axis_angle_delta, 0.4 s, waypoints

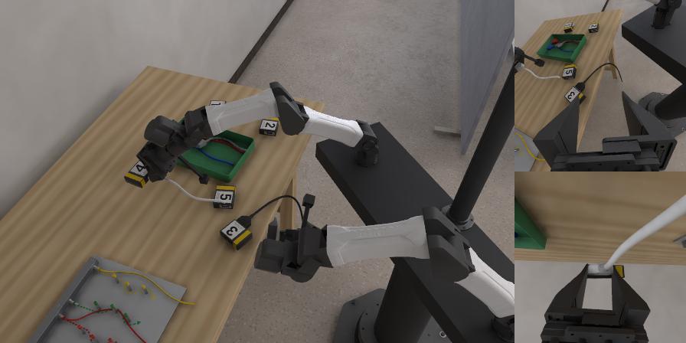R 681 -463 117, 59 -46 -67, 67 74 7, 42. L 423 -93 191, -22 -77 -60, -90 40 -18, 75. Camera 724 499 1096, -24 -64 -73, -92 39 -4

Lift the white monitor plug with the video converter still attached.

right position: -9.8 9.9 1.5; rotation: -0.36 0.92 0.16 11.1; gripper: 3.1
left position: -1.9 1.4 -1.2; rotation: -0.11 0.87 -0.47 8.3
